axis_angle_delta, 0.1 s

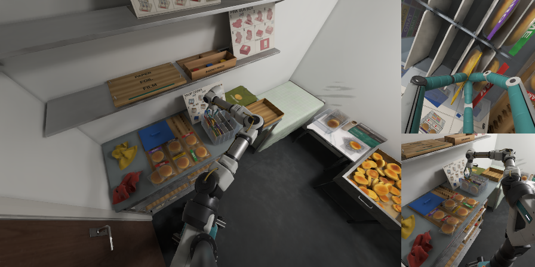R 213 -828 145, 6 -6 -100, 66 75 0, 3, tips 0 -9 199, 6 4 199, -6 4 199. Base. Head -68 56. Camera 15 -80 1053, 21 -51 -84, -93 -37 0

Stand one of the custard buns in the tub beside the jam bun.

position: 0.2 0.2 0.0; rotation: 0.12 -0.07 0.99 0.2; gripper: 0.0; thumb: 0.0 0.2 -0.1; index: -0.1 -0.1 0.0; middle: 0.1 -0.1 -0.1
base: 0.0 0.0 0.0
head: 0.1 0.0
